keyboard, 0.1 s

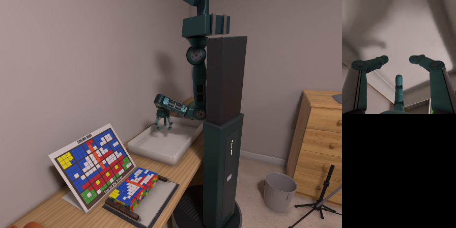R -83 544 1104, 1 100 6, -9 6 -99, 56, tips 0 -37 153, 31 18 153, -31 18 152. Base. Camera 1443, -3 38 93, 100 7 0

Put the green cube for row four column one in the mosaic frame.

> d13 w24 e5 x1
